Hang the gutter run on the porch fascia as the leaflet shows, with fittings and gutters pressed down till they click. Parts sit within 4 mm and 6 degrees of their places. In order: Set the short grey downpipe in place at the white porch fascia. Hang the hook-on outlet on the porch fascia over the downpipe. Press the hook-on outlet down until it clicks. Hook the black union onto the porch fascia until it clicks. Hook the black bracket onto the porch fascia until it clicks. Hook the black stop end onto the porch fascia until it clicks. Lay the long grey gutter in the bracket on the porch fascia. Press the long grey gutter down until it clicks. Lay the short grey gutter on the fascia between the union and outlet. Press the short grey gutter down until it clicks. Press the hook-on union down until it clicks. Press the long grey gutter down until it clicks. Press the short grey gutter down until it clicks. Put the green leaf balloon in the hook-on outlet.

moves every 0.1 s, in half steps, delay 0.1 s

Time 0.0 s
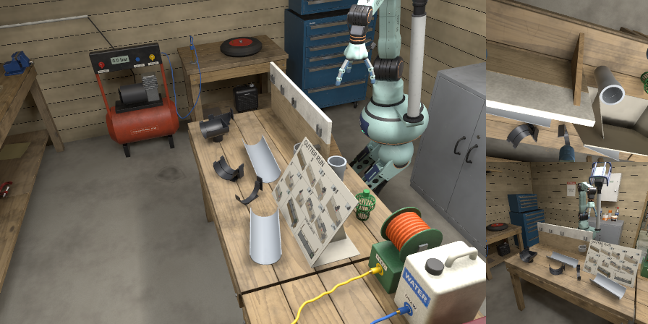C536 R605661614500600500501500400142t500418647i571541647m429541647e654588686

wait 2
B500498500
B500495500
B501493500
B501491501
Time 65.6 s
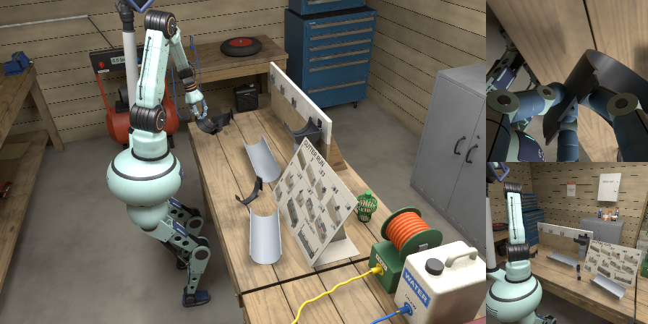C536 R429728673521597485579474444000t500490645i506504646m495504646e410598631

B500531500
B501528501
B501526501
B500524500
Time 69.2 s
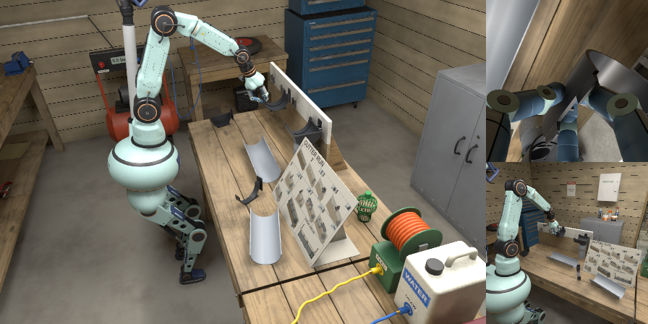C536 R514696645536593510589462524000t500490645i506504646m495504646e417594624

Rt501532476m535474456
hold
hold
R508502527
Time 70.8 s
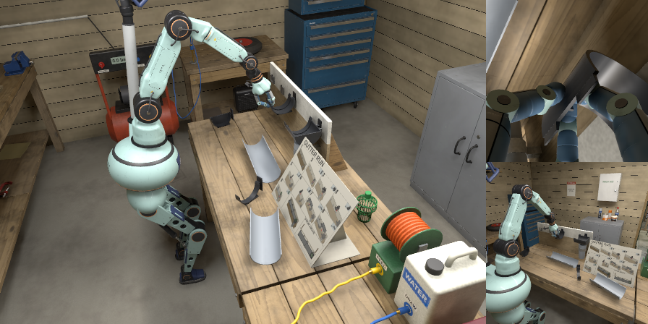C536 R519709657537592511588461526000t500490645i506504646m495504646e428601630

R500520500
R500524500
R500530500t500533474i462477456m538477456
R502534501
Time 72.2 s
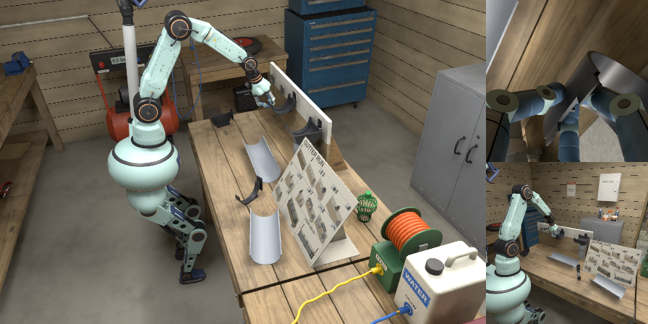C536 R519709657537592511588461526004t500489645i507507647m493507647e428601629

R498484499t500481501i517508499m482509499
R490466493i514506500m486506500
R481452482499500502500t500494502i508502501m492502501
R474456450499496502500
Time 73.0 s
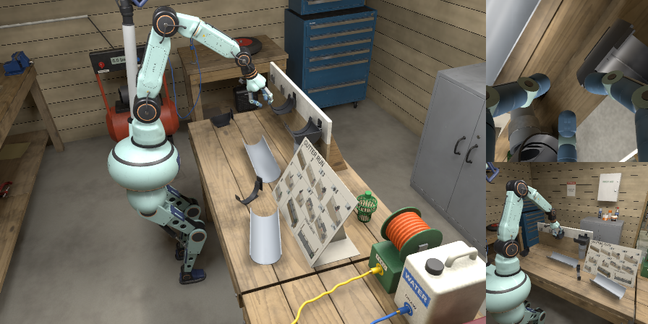C536 R511699639535593512587463533037t500474646i523513647m477514647e416594621

R468528402498490503500
R468534402496488502500
R469536404496488502500
R469538404497490505500
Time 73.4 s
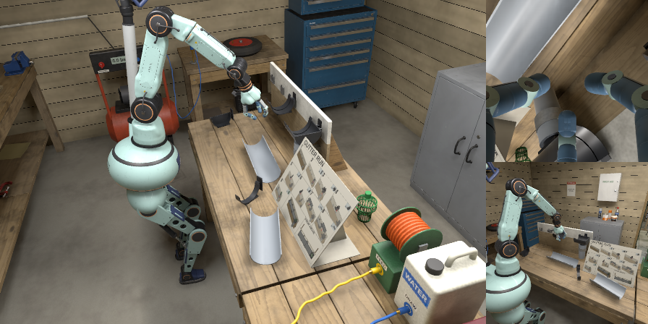C536 R504705618532594514585465540037t500474646i523513647m477514647e415593617

R469540404497490505500
R469538404496488502500
R466538404496488502500
R468538405498490503500
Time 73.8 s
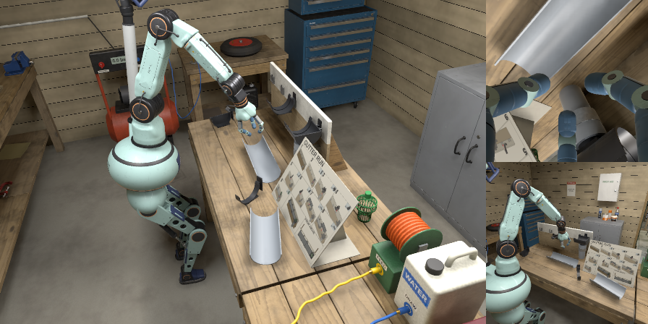C536 R497713597529595515582467547037t500474646i523513647m477514647e420595610

R469540404498490503500
R469538404498488503500
R468538402498488503500
R466538404497490501500
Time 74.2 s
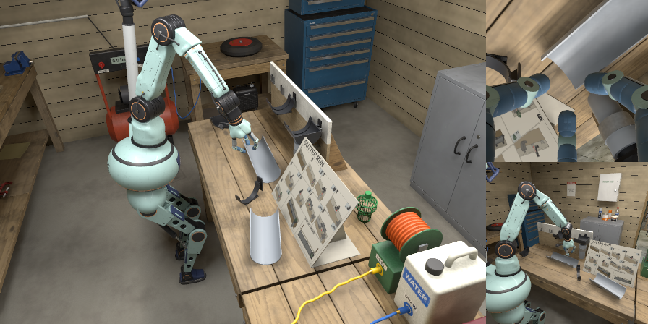C536 R489721576525595517578469554037t500474646i523513647m477514647e426600600

R468538405497490501500
R468538405498490503500
R469538404498490503500
R469538404498490503500
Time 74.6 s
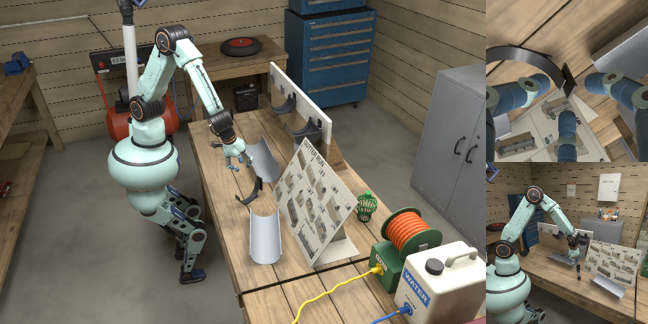C536 R482730555523596518574471561037t500474646i523513647m477514647e430606586

R470536409499490502500
R474530424499490502500
R479524442497492501500
R489512470
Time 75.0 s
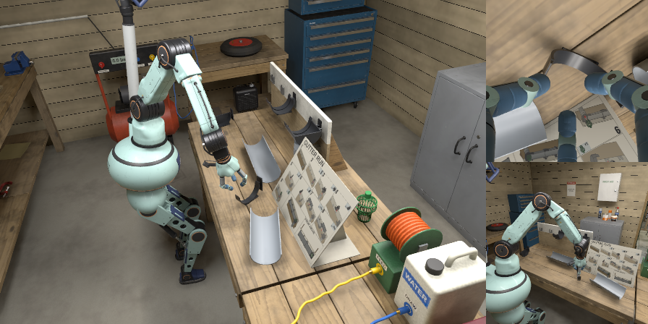C536 R476737537520596520569471566037t500474646i523513647m477514647e431613573

hold
R500500500
hold
R502504501
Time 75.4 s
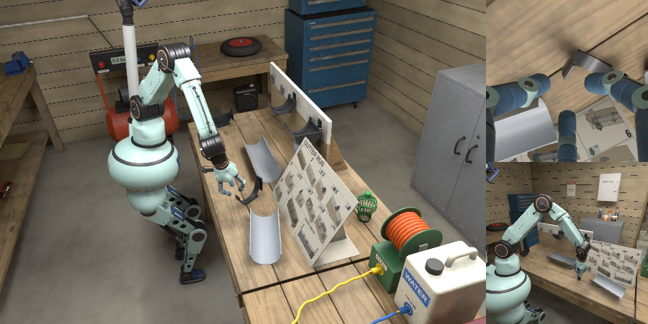C536 R475738535520596519569472567037t500474646i523513647m477514647e431614572

R509522511
R518542520
R518554520
R511556512
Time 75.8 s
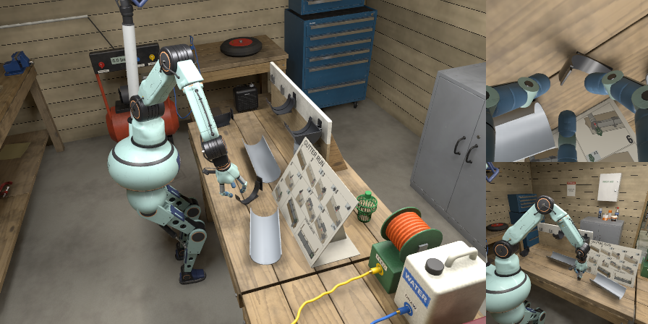C536 R478744537520596519569472567037t500474646i523513647m477514647e435618571

R505552506
R505542503
R503524502
hold
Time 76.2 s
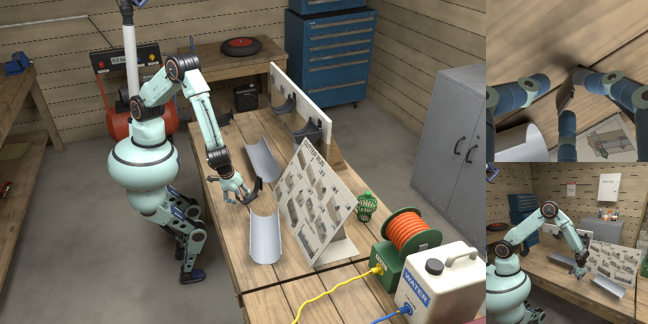C536 R479754539520596519569472567037t500474646i523513647m477514647e439623568

hold
hold
Rt500504500i496498500m505497500
hold
Rt500504500i495497500m505497500
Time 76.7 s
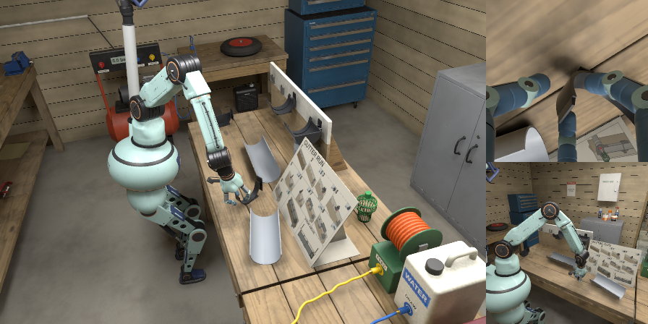C536 R479755539520596519569472567033t500476646i522512647m479513647e439623568

Rt500504500i495497500m505497500
Rt500504500i495497500m505497500
Rt500504500i495497500m505497500
Rt500504500i495497500m505497500
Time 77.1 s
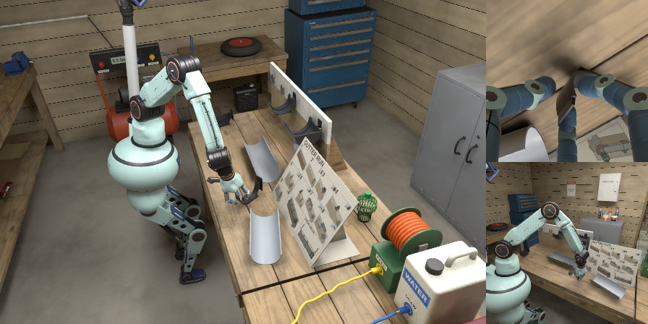C536 R479755539520596519569472567021t500481646i516509647m485509647e439623568

Rt500504501i495497500m505497500
Rt500504500i495497499m505497499
Rt500505500i495497500m505497500
Rt500506500i495497500m505497500
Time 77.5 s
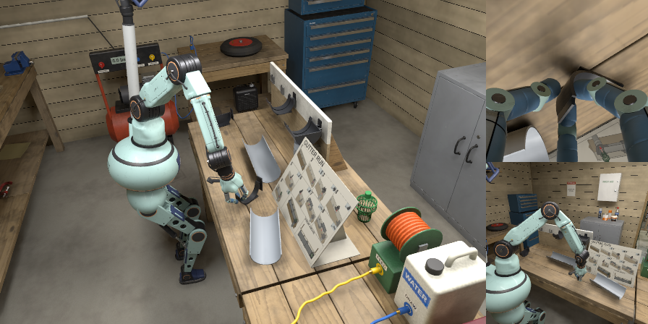C536 R479755539520596519569472567009t500486647i510506647m490506647e439623568

Rt500503500m505497500
Rt500499499i495497499m500499499
Rt500515492i482489488m518489487
Rt500528481i469481471m532481470
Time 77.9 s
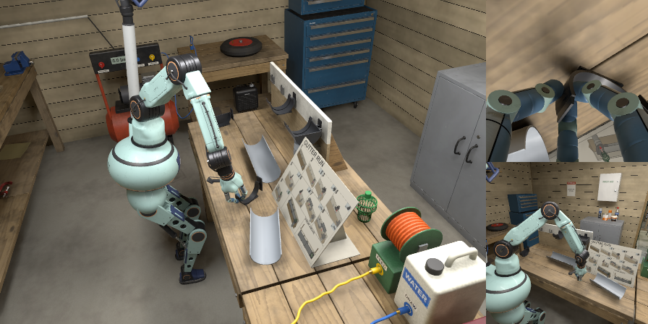C536 R479754539520596519569472567004t500487647i507504647m493505647e439623568

Rt500537472i461477454m540477454
R500484500i462477455
R500458500
R499436516499502502500
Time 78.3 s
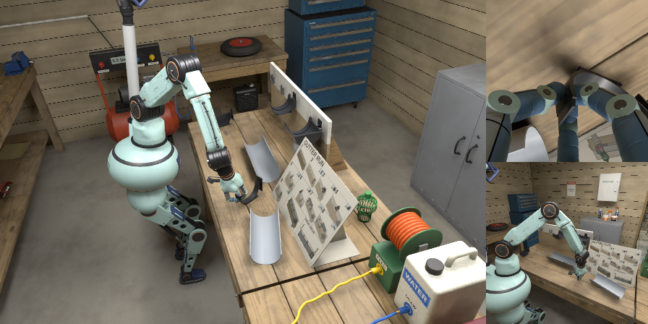C536 R479752539520596519569472567000t500491645i504505646m495505646e438620570

R500424546501506503500t500533474
R501426573500508500500
R500434588501508498500
R501440593503510499500
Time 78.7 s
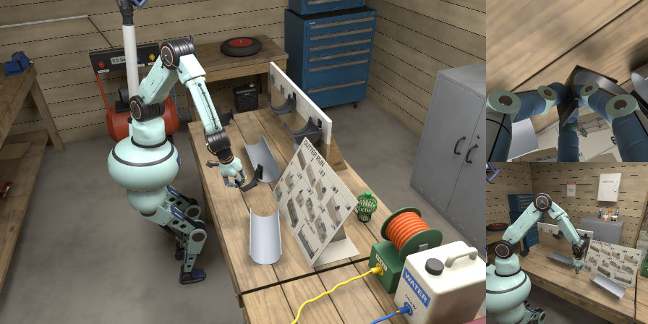C536 R479737550521596517572473564000t500491645i504505646m495505646e431607584

R500442595503510499500
R499442597501510498500
R500442595501510498500
R501442593503508499500
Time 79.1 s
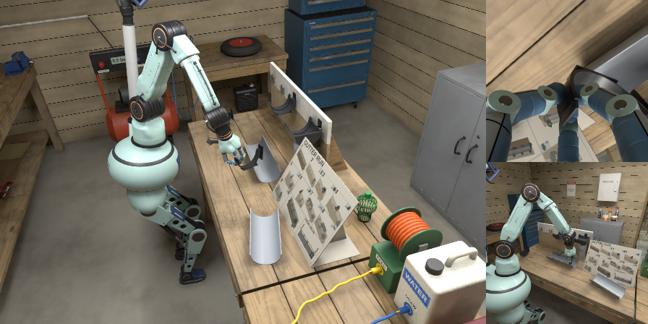C536 R479724571523596516576472558000t500491645i504505646m495505646e421597601

R503442594503508499500
R502442596503510499500
R500442595503510499500
R500442595503510499500
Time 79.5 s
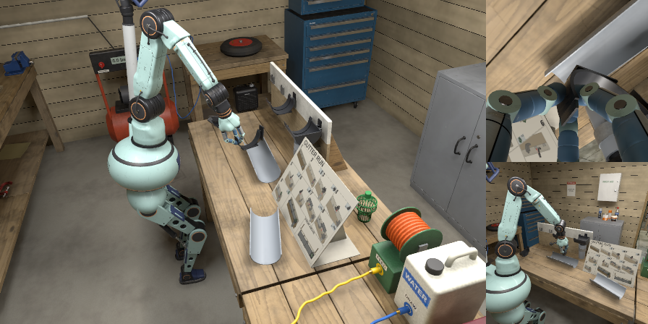C536 R480711591525596515580471552000t500491645i504505646m495505646e407591614

R500442595503510499500
R500442595503510499500
R502440596504510498500
R503440594502508497500
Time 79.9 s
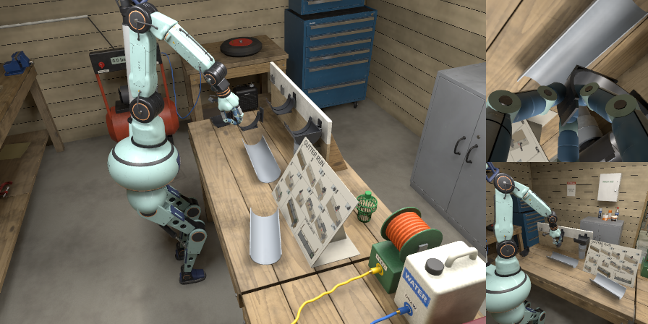C536 R480698612527596513584470545000t500491645i504505646m495505646e392588620

R502440596501508498500
R502444596503510499500
R505444595504510498500
R510452599504510498500
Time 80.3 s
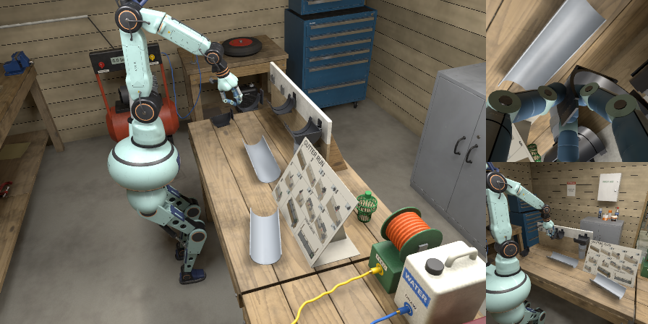C536 R480686633529595511587469539000t500491645i504505646m495505646e384587618

R520464601504510498500
R533484603503510499500
R547504598503510499500
R559524591504508498500
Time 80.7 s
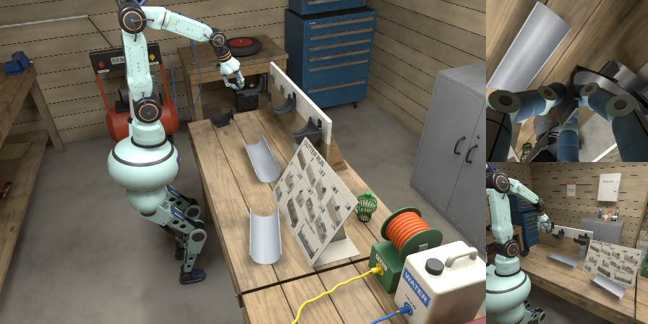C536 R486680654531595510589468532000t500491645i504505646m495505646e394588619

R565542581504506498500
R568552574503504499500
R571556570503504499500
R564552559502504497500
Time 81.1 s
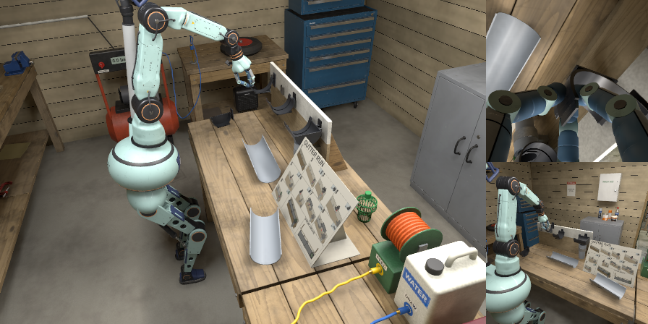C536 R499688672531594510590467528000t500491645i504505646m495505646e413594629

R552542548502504497500
R534528531
hold
R503504499
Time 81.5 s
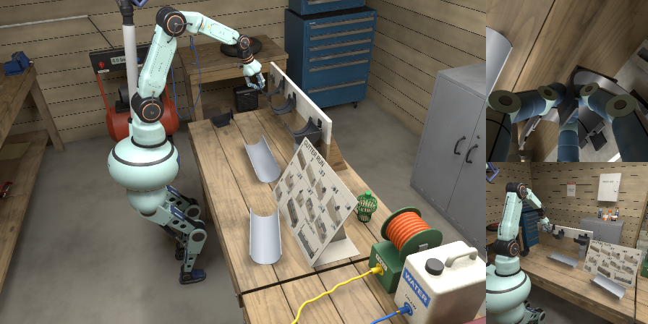C536 R509696681532594509591466526000t500491645i504505646m495505646e422598635

hold
hold
R502500501
R501500506
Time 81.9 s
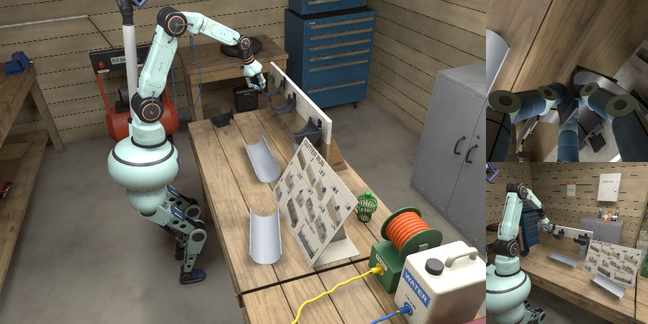C536 R509696681533594510590466526000t500491645i504505646m495505646e422598635

R497500532499500497500
R495502560501500496500
R495506571502500494500
R496510563502500494500
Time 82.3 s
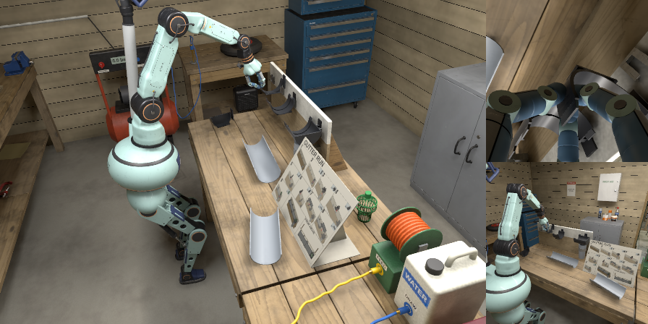C536 R509697690535593510590464525000t500491645i504505646m495505646e423600639

R497514537
R498522513
R502530501
R503538499
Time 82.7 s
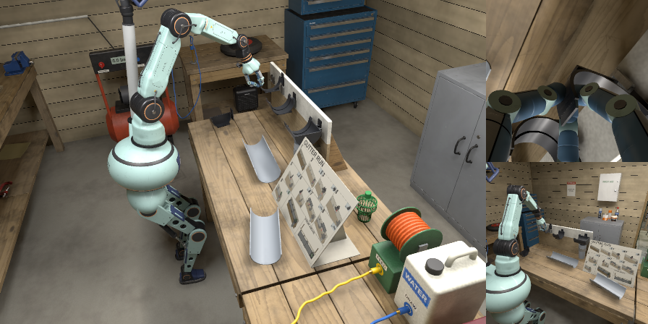C536 R508700696537593510589462525000t500491645i504505646m495505646e425602642

R503540499
R503538499
R503526499
R503520499
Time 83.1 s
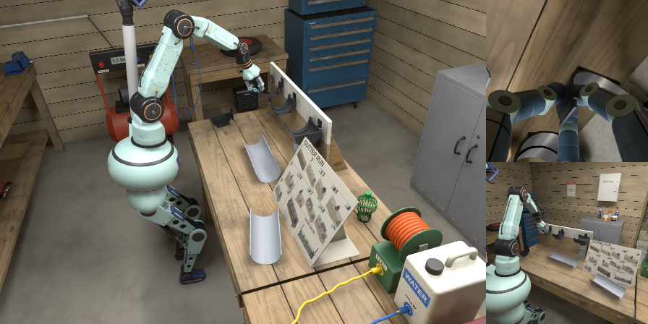C536 R508708696537592511589462525000t500491645i504505646m495505646e427604644

R503516499
R503520499m538476456
R503524499
R504528501
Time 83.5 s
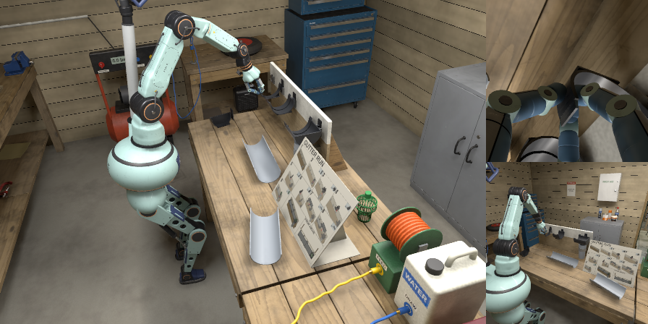C536 R508709696538592511589461525000t500492645i504505646m495505646e428604644

R504534501
R504538501
hold
Rt500530476
